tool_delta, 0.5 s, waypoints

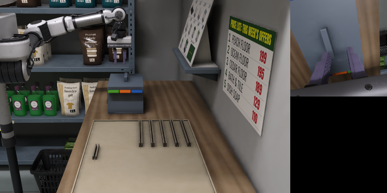R -117 360 1469, 0 100 1, -100 0 -3, 31. Base. Camera 587, 0 34 94, 100 -1 0

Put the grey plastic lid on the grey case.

R500553489500500500500 B500500500
